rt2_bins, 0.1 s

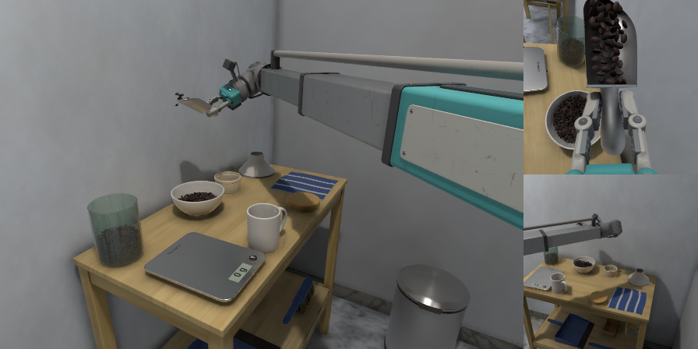R 972 197 290, -32 85 -41, 81 47 35, 17. Camera 62 306 458, 89 -26 -37, -28 -96 1

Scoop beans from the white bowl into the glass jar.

0 120 140 126 125 125 131 254
